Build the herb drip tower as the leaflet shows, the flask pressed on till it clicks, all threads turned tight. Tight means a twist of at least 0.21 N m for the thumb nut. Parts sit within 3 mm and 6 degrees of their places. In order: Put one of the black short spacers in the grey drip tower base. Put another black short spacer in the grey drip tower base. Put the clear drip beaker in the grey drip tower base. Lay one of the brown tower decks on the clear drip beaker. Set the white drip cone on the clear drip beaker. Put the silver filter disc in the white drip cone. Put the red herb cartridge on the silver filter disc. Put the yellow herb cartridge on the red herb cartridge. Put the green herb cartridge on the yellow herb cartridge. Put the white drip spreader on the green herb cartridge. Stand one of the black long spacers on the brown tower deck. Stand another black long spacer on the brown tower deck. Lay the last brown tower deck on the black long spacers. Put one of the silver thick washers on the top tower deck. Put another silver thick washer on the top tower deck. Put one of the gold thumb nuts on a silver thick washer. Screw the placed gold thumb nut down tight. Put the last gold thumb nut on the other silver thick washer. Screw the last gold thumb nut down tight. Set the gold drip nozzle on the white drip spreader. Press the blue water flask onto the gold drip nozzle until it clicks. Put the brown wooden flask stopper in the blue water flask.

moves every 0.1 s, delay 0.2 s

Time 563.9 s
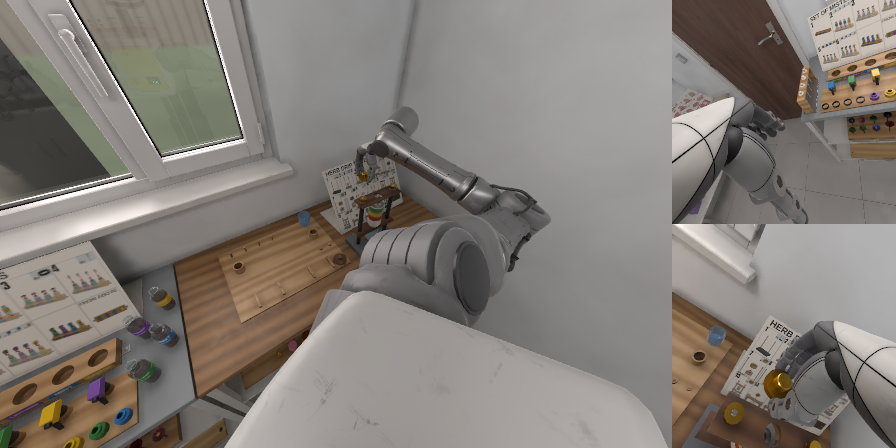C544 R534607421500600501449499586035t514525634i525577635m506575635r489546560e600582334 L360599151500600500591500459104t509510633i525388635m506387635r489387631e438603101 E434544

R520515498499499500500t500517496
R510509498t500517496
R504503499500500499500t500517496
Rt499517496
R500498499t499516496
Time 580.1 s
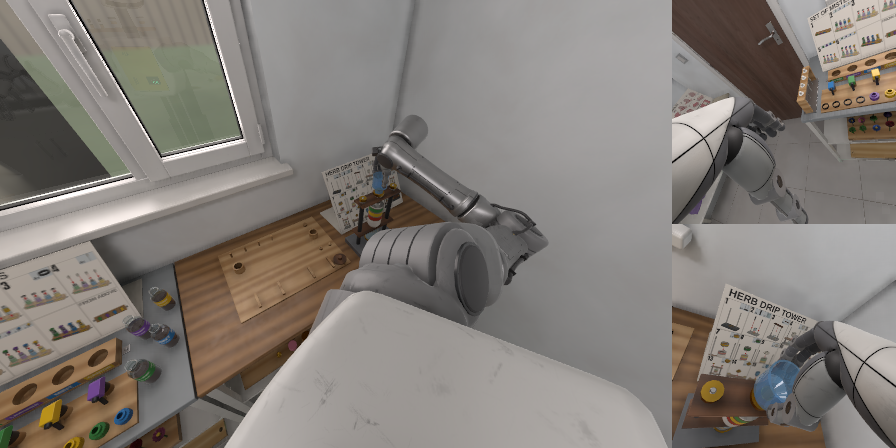C544 R543610420500600500486500599048t513518634i526582635m506582635r489547560e598591330 L360599151500600500591500459104t509510633i525388635m506387635r489387631e438603101 E434544

R500502499t501520497i499490499m500491498
Rt501519497i499491499
Rt501518497m500492498
Rt501518497
Rt501517497
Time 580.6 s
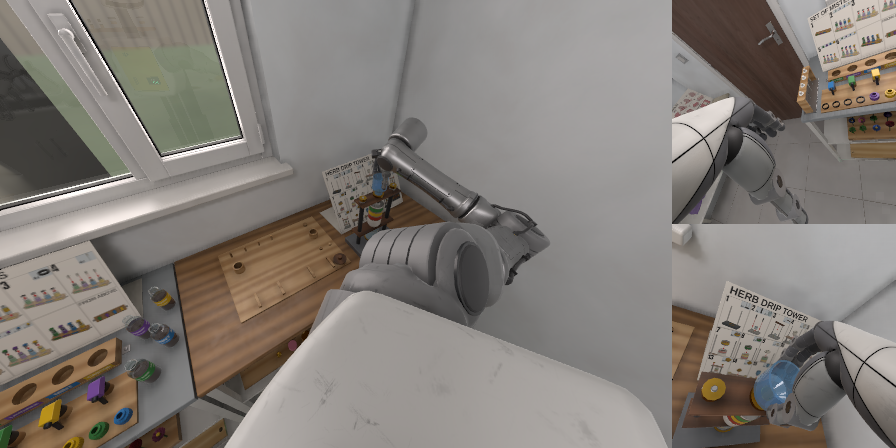C544 R543611420500600500486500599051t513517634i526584636m506583636r489547560e599591330 L360599151500600500591500459104t509510633i525388635m506387635r489387631e438603101 E434544

Rt501517498
Rt501509499i499496499m500496499
Rt500501500i500500501m500499500
Rt500499500i500501500m500501500
hold
Rt500499500i500501500m500501500
Ri500501500m500501500
Rt499496500i500505500m500505500
Rt499495500i500506500m500507500r500498505
Rm500505500r500497507
Rr500497507
Ri499500500r500499505
Rr500500504
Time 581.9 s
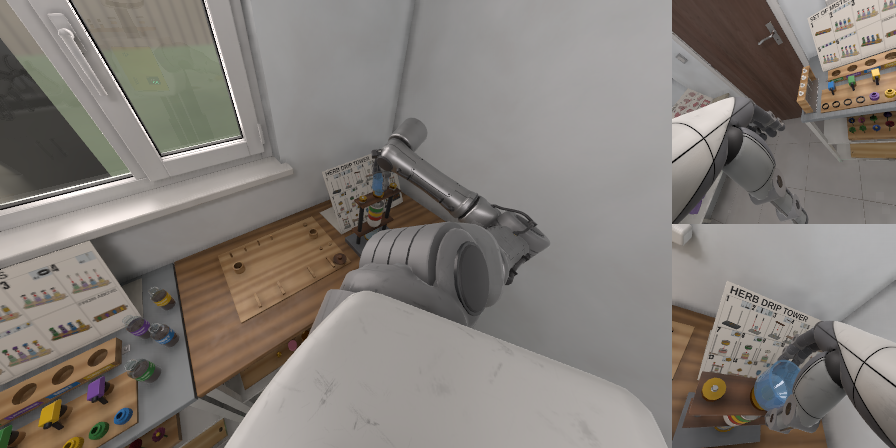C544 R543611420500600500486500599063t512511634i526591636m506591636r489544566e599591330 L360598151500600500591500459104t509510633i525388635m506387635r489387631e438603101 E434544

hold
hold
R501493499
R501483499
R498474498t501503500i500498500m500496500
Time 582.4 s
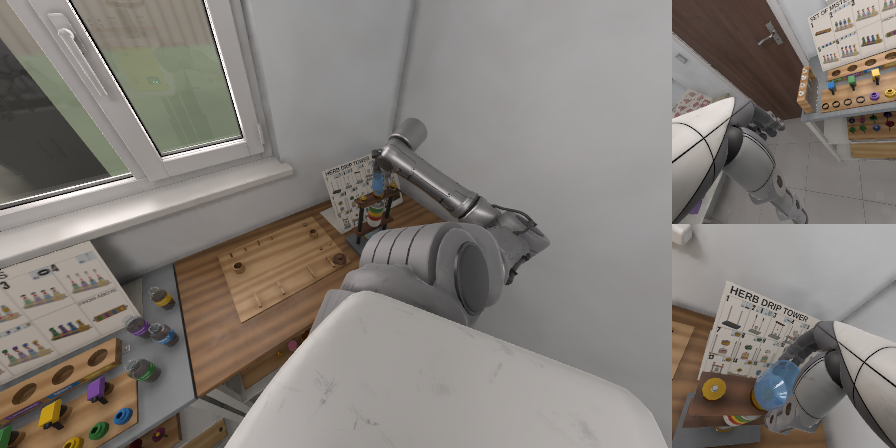C544 R543611420500600500486500599064t512511634i525591636m506591636r489544571e599590330 L360598151500600500591500459104t509510633i525388635m506387635r489387631e438603101 E434544

R494469494500499500500t501506500i500494500m500493500
R484475492500495500500t502509500i500491500m500490500
R471487493500490500500t502510500i500490500m500490500
R465503499499485500500t502510500i500490500m500495500
R465515508499482500500t501508500i500494500m500495500
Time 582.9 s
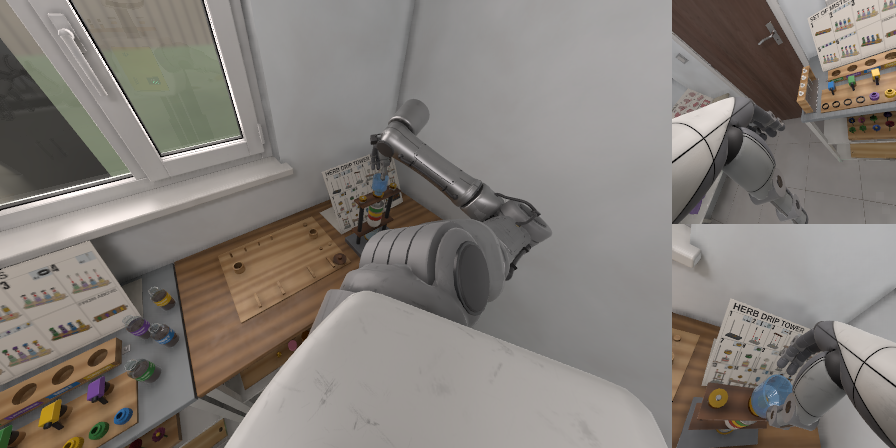C544 R535599418501600500477500597042t514521634i525580636m506579636r489544571e598585335 L360599151500600500591500459104t509510633i525388635m506387635r489387631e438603101 E434544

R467523505500481501500t500503500i500496500m500495500
R468525490501481501500t500499500i500497500m500499500
R470524471500483501500t500504499i500496499m500497499r500500499
R473520458500485501500t500501500i500500499m500499500r500500501
R477523454500488501500t500502500i500500499m500498500r500500501
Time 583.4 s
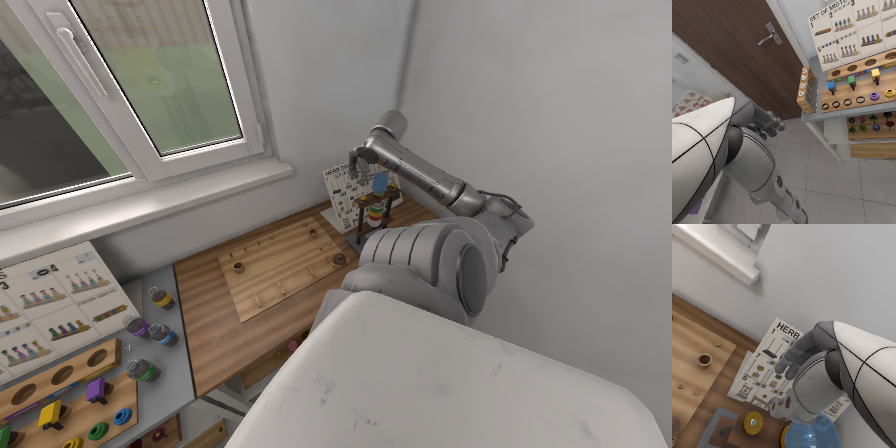C544 R518611413501600500448501585029t515528634i525572635m506574635r489544571e594588337 L360598151500600500591500459104t509510633i525388635m506387635r489387631e438603101 E434544

R481531458500490501500i500502500m501500500
R485541466499492501500
R489548474499494501500
R493552481500496501500
R495554486500497500500t500499500
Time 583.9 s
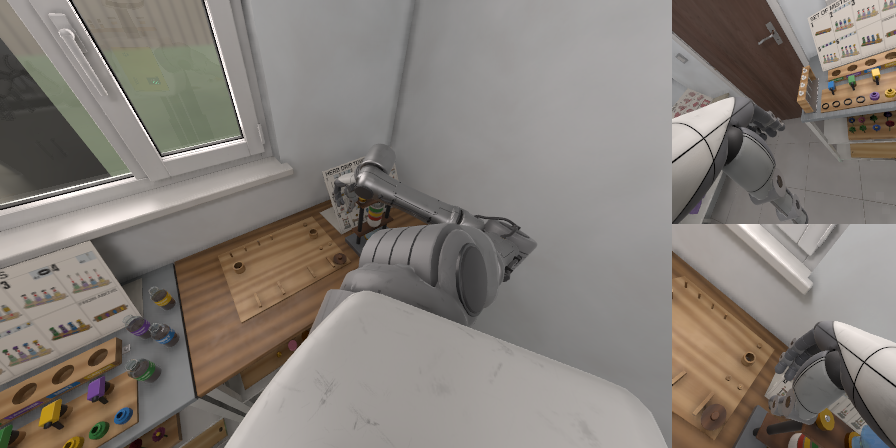C544 R510627396500600500436500577029t515528634i525574635m507574635r489544572e595599328 L360599151500600500591500459104t509510633i525388635m506387635r489387631e438603101 E434544

R496555489500497500500
R497555492
R499554495500498501500
R500551497
R501543498
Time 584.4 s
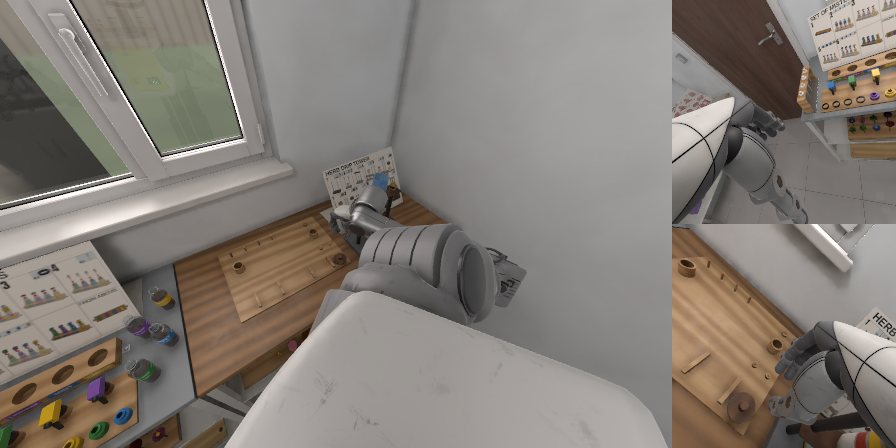C544 R507658391500600500432500574030t515527634i525574635m507574635r489544572e591612317 L360599151500600500591500459104t509510633i525388635m506387635r489387631e438603101 E434544

R501533499
R501520499
hold
hold
R501499500
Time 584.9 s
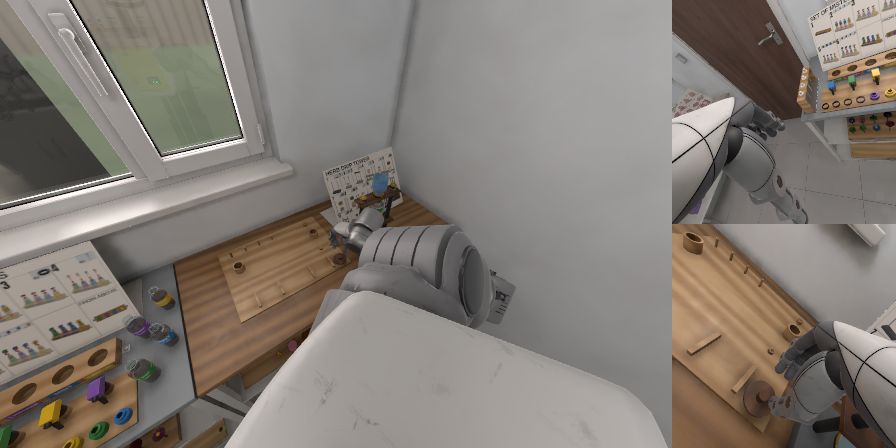C544 R507670391500600500432500573030t515527634i525574635m507574635r489544572e588618312 L360599151500600500591500459104t509510633i525388635m506387635r489387631e438603101 E434544

R501500500
R501505500
R501513500
R501519500
R500521500
R500520500
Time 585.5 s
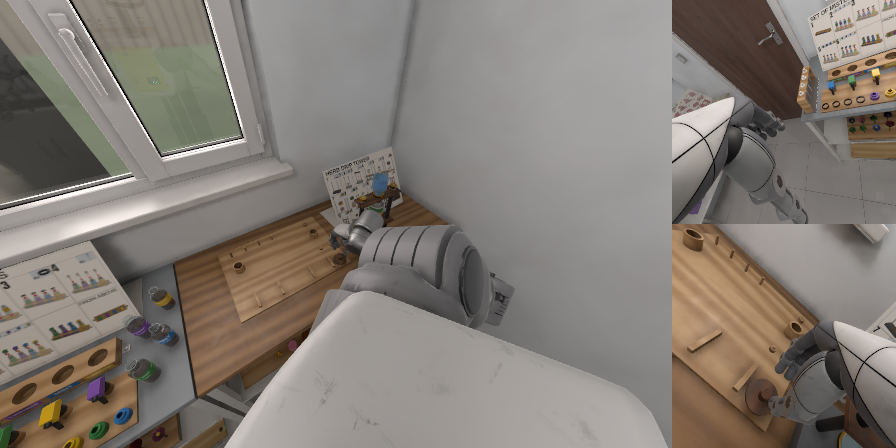C544 R507675391500600500432500574030t515527634i525574635m507574635r489544572e586619311 L360599151500600500591500459104t509510633i525388635m506387635r489387631e438603101 E434544

R501517500
R501512500t500503500i500498500m499497500
R501506500t501505500i500496500m499495500
R501502500m500495500
Rt501504500i500496500m500495500
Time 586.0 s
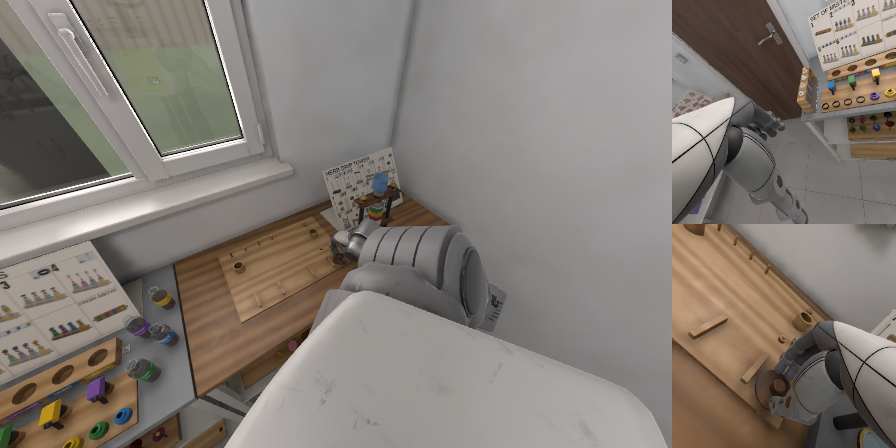C544 R507683391500600500432500574025t515530634i525572635m507571635r489544572e584622310 L360599151500600500591500459104t509510633i525388635m506387635r489387631e438603101 E434544

Rt501503500i500496500m500495500
Rt501504500i500496500m500495500
Rt501504500i500496500m500495500
Rt501504500i500496500m500495500
Rt500499500i500496500m500499500
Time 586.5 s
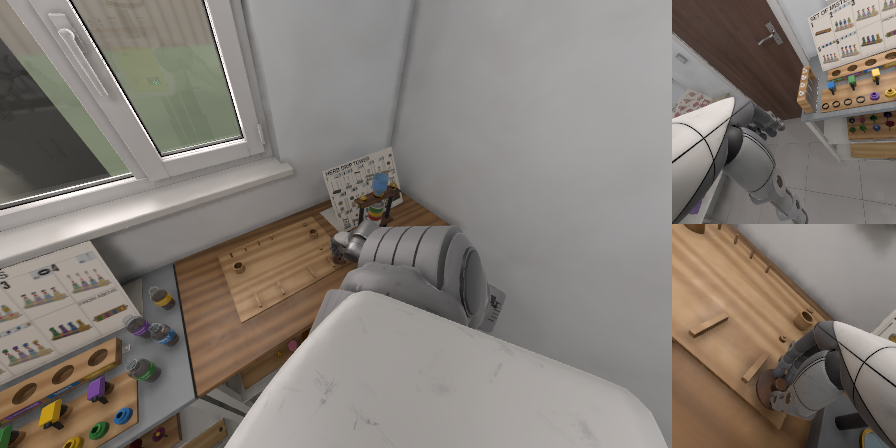C544 R507683391500600500432500574014t516535634i525566635m507563636r489544572e584622310 L360599151500600500591500459104t509510633i525388635m506387635r489387631e438603101 E434544

Ri500496500
Rt500503499i500500499m500498499r500500499
Rt501509498i500499499m500496498r500500498
Rt501511497m500495498r500500497
Rt501509498i499497499r500500497
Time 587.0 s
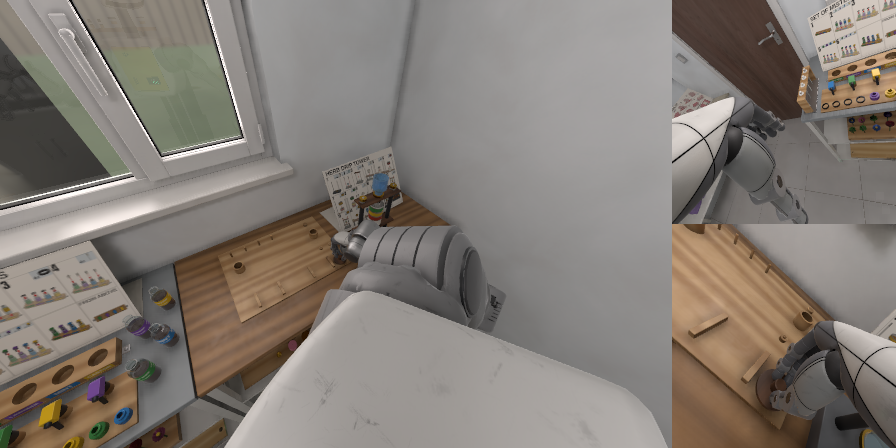C544 R507683391500600500432500574012t516534634i526563635m507562636r489544571e584622310 L360599151500600500591500459104t509510633i525388635m506387635r489387631e438603101 E434544

Rt501508498r500500497
Rt501508498i499496499r500500497
Rt501508498r500500497
R501501500t501509498r500500497
Rt501509498m499495498r500501497
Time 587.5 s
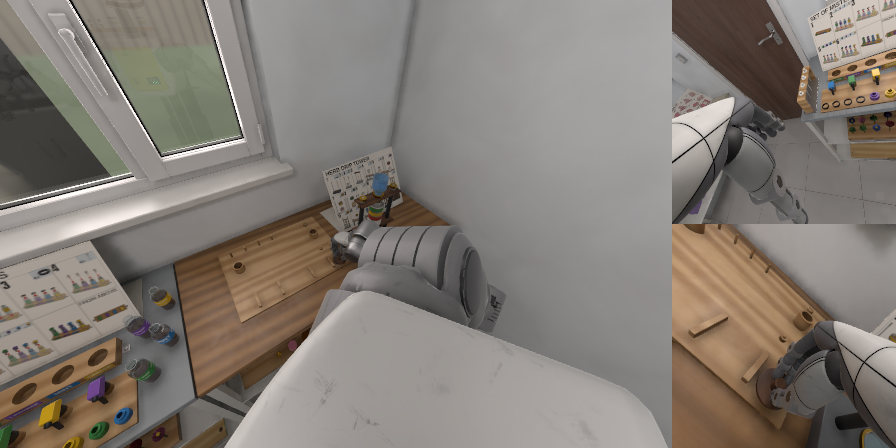C544 R507683391500600500432500574010t516536634i525563635m507562635r489544566e584622310 L360599151500600500591500459104t509510633i525388635m506387635r489387631e438603101 E434544

Rt501510498r500501497
Rt501511497i499495499m500494498r500501497
Rt501511497r500501498
R500500501t501511497i499494498r500501499
R500492501t501511497r500502499
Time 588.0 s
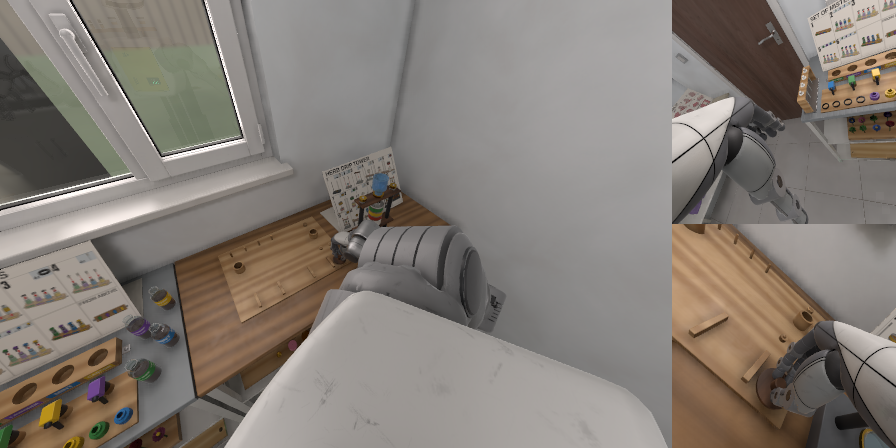C544 R507683391500600500432500574009t516537634i526564635m507561635r489545561e584622310 L360599151500600500591500459104t509510633i525388635m506387635r489387631e438603102 E434544

R501482500t501511497
R501469500t501511496i499495498
R501459500t501511496
R500451500t501511496
R501446500t501510497
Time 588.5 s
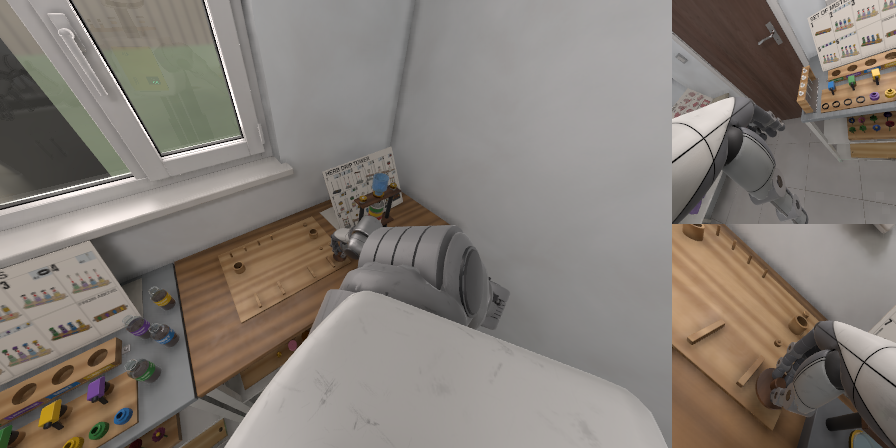C544 R507674391500600500432500574009t516537634i526563635m507561636r489547560e587618312 L360599151500600500591500459104t509510633i525388635m506387635r489387631e438603101 E434544

R500443499500501500500t501510497
R501443500t501510497
R501443500499501500500t501510497
R501443500499501500500t501510497
R502443501499502500500t501510497
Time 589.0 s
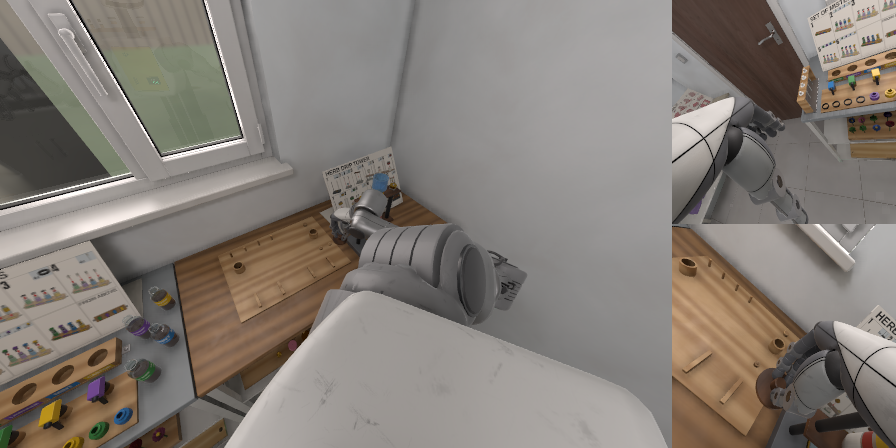C544 R507646391500600501433499574009t516537634i526563635m507561636r489547560e594606320 L360599151500600500591500459104t509510633i525388635m506387635r489387631e438603101 E434544

R504444503500503500500t501510497
R507444505500504500500t501510497
R510445508500505500500t501510497
R517450514499509500500t501510497
R526457521499513500500t501510497
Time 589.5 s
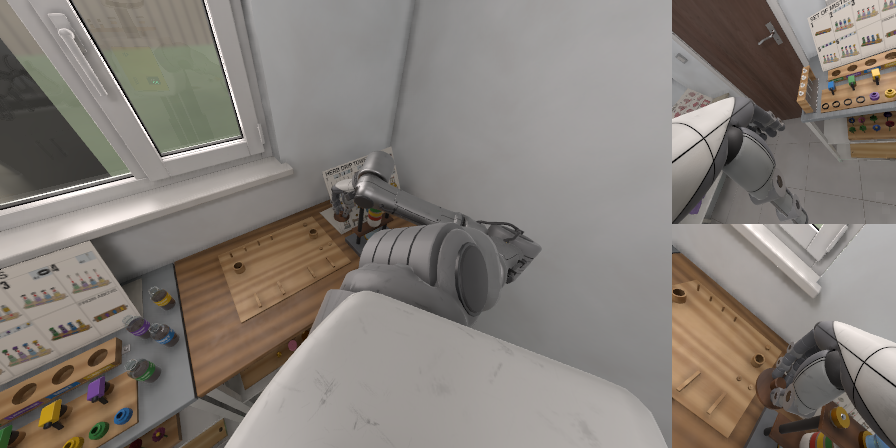C544 R509618393500600501437499578009t516537634i526563635m507561636r489547560e598593330 L360599151500600500591500459104t509510633i525388635m506387635r489387631e438603101 E434544

R533465527500516500500t501510497
R538471530500517499500t501510497
R540475532500518499500t501510497
R540478532501517500500t501510497
R539484532501514500500t501510497
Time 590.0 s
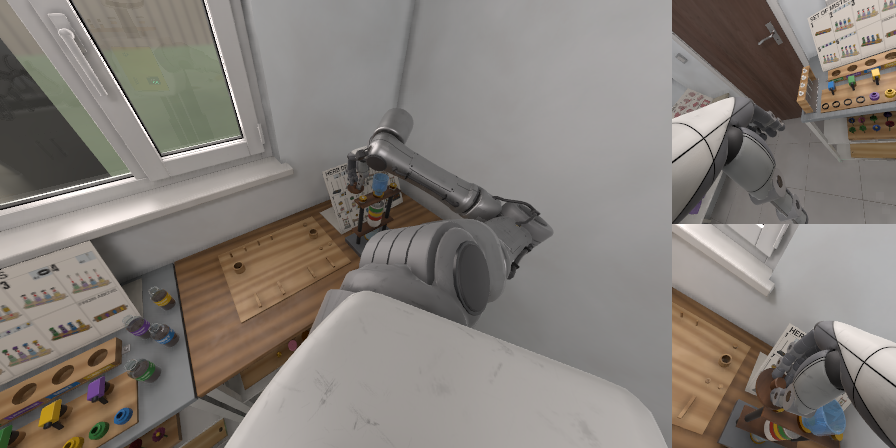C544 R526597407500600499461500592009t516537634i526563635m507561636r489547560e600584334 L360599151500600500591500459104t509510633i525388635m506387635r489387631e438603101 E434544

R538491530501511499500t501510497
R531497524501507499500t501510497
R523501517501504499500t501510497
R513502509t501510497
Rt501510497
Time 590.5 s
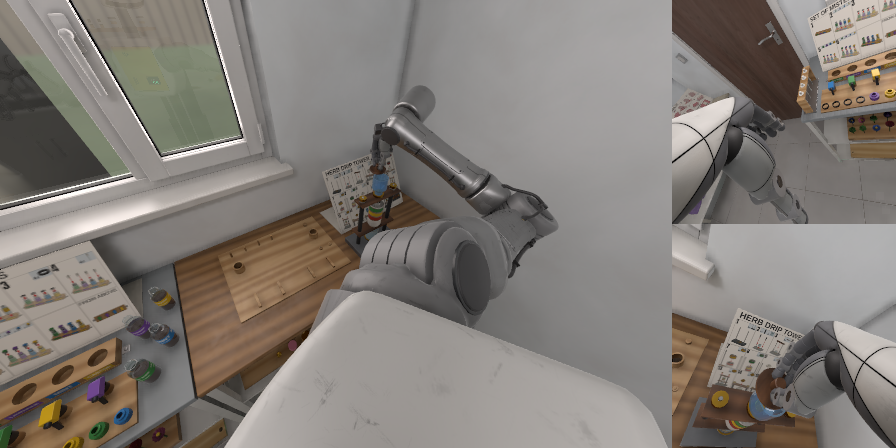C544 R542593420499600500477500597009t516537634i526563635m507561636r489547560e600581334 L360598151500600500591500459104t509510633i525388635m506387635r489387631e438603101 E434544

R501500499t501510497
Rt501510497
Rt501510497
Rt501510497
R501504499t501510497
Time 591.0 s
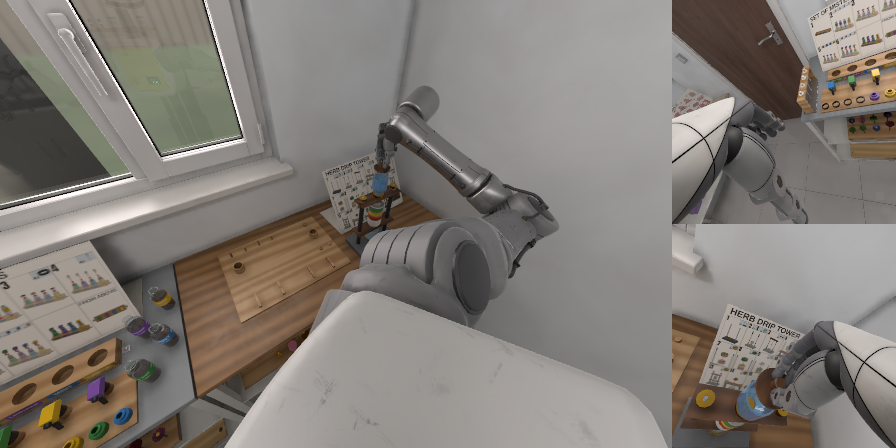C544 R543594421500600501478500597009t516537634i526563635m507561636r489547560e600581334 L360599151500600500591500459104t509510633i525388635m506387635r489387631e438603101 E434544

R501512499500500499500t501510497
R501516499t501510497
R501515499t501510497
R501513499t501510497
R501510499500500500500t501510497
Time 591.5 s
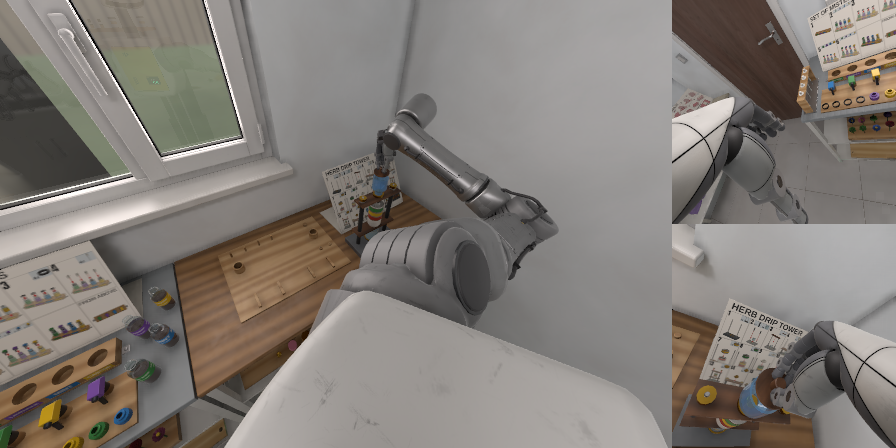C544 R544600421501600500478500597009t516537634i526563635m507561636r489547560e600584333 L360598151500600500591500459104t509510633i525388635m506387635r489387631e438603101 E434544

R501507499t500510497i499494498
Rt500510497
Rt501510497
Rt501510497
Rt501510497
Rt500505499i499497499m500497499
Rt500501500i500499500m500499500
Rt500499500i500501500m500501500
Ri500501500
Rt500499500i500501500m500501500
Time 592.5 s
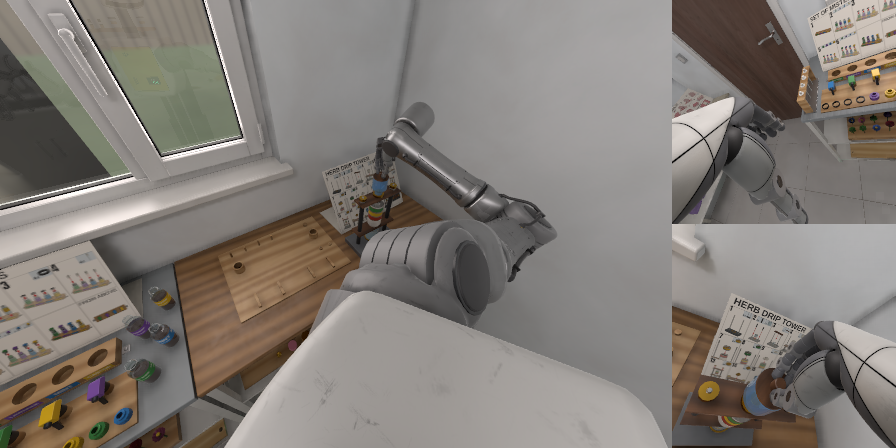C544 R544602421501600500478500597012t516535634i526565635m507562636r489547560e600585332 L360599151500600500591500459104t509510633i525388635m506387635r489387631e438603101 E434544

Ri500501500m500502500
Rt499495500i500505500m500506500r500500501
Rt498490500i500510500m500514500r500498505
Rt498489500m500511500r500499505
Rt499491500i499505500m500506500r500499506
Rt499496500r500499505
Rt500502500m500499500r500498505
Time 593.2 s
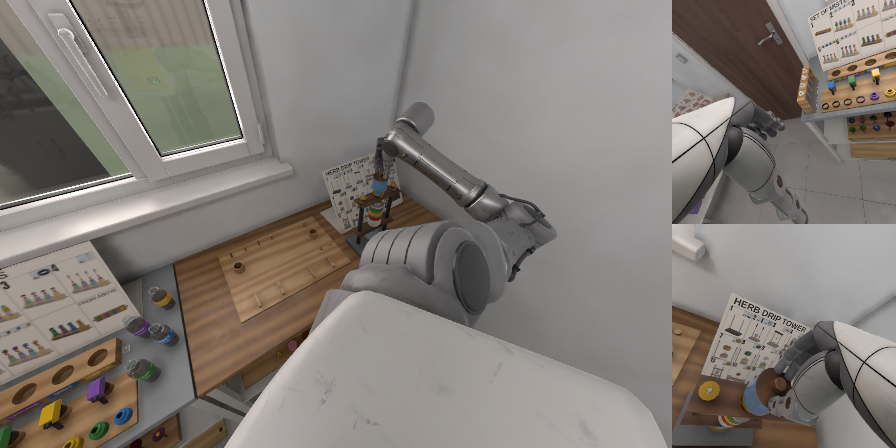C544 R544602421501600500478500597035t514523634i526574635m507575635r489545567e600585332 L360599151500600500591500459104t509510633i525388635m506387635r489387631e438603101 E434544

Rt501504500
Rt501504500r500499502
hold
Ri500501501
R501494499
R501484499t500503500i500499500m500498500
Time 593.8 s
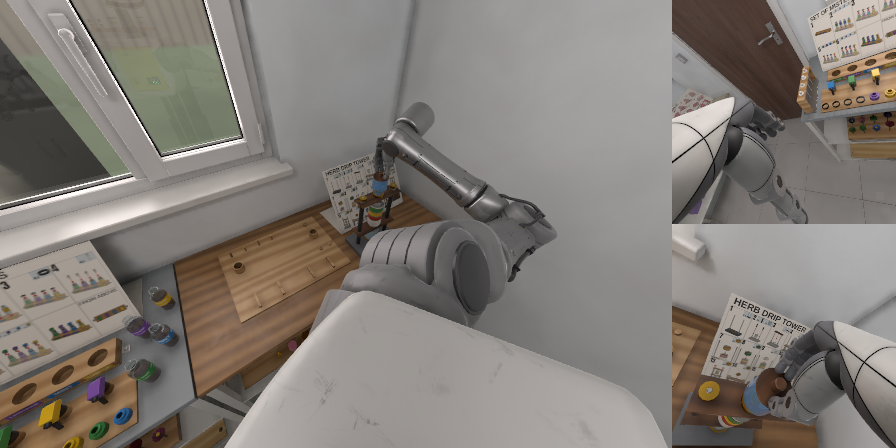C544 R544602421501600500478500597031t515527634i525574635m507574635r489543571e600585332 L360599151500600500591500459104t509510633i525388635m506387635r489387631e438603101 E434544

R505475496t500501500m499500500
R515469490m500501500
R527471483t500499500m500501500
R538479476
R542489473e514508470
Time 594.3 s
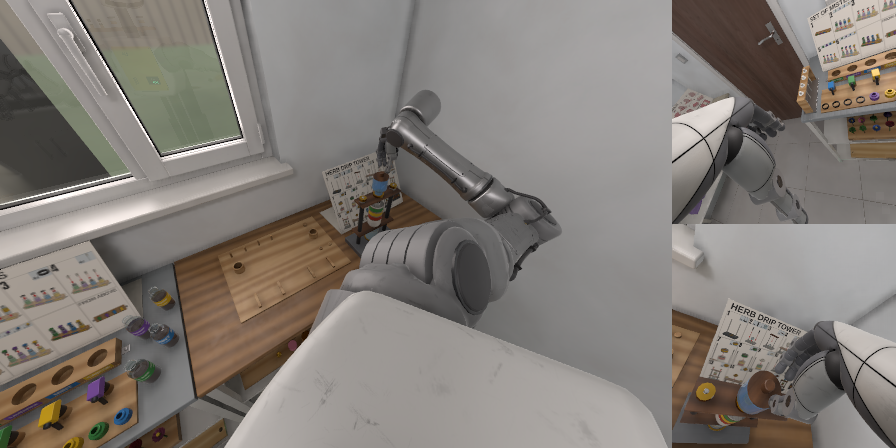C544 R548592418501600500478500597029t515528634i525574635m507574635r489543571e603581330 L360599151500600500591500459104t509510633i525388635m506387635r489387631e438603101 E434544

R542496473e507519471
R535501477e503519476
R526505484
R516505490
R507503495
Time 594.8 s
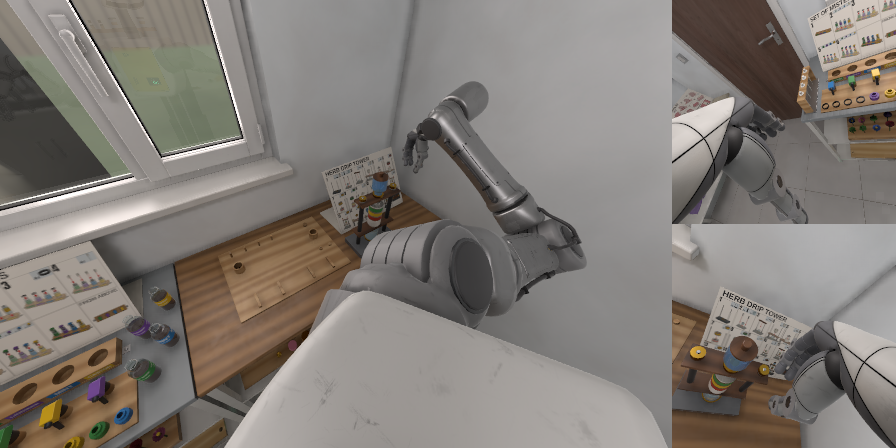C544 R566589406501600501478499597030t515528634i525574635m507574635r489543571e607588317 L359599151500600500591500459104t509510633i525388635m506387635r489387631e438603101 E434544

hold
hold
hold
hold
hold
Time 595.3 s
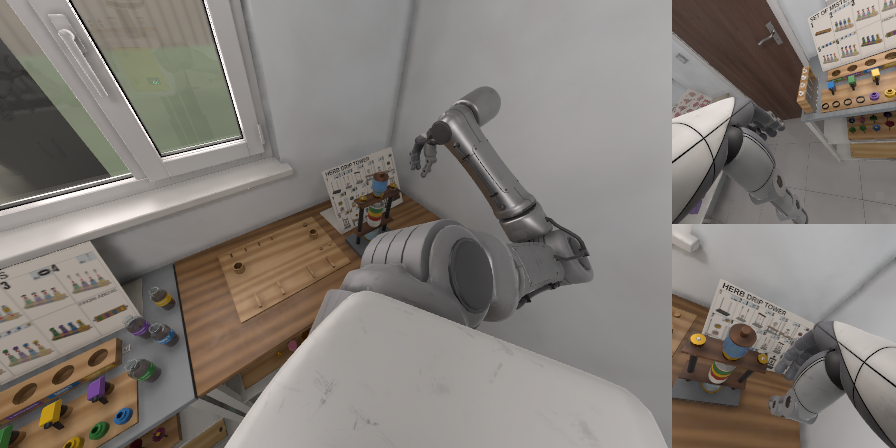C544 R569590404501600500477500597030t515528634i525574635m507574635r489543571e608588315 L360599151500600500591500459104t509510633i525388635m506387635r489387631e438603101 E434544

hold
hold
hold
hold
hold
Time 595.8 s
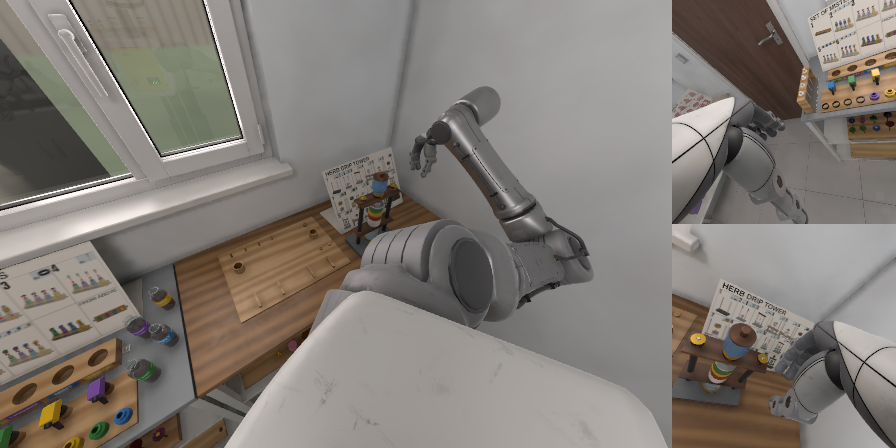C544 R569590404501600500478500597030t515528634i525574635m507574635r489543571e608588315 L360599151500600500591500459104t509510633i525388635m506387635r489387631e438603101 E434544

hold
hold
hold
hold
hold
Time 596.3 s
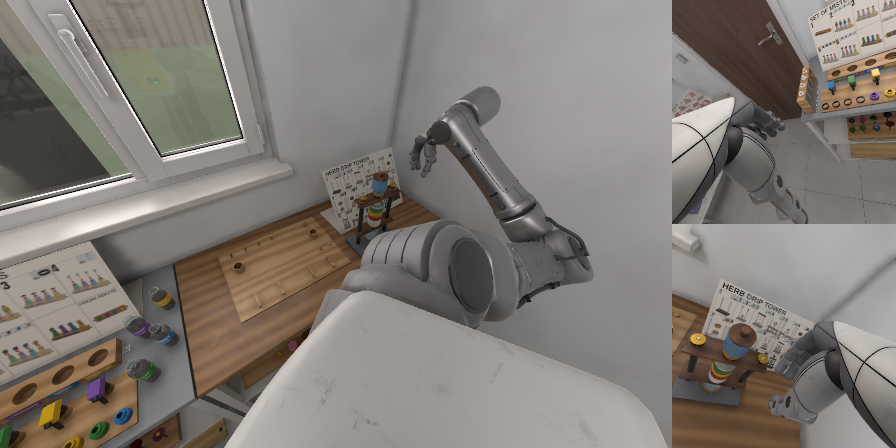C544 R569590404501600500478500597030t515528634i525574635m507574635r489543571e608588315 L360599151500600500591500459104t509510633i525388635m506387635r489387631e438603101 E434544

done
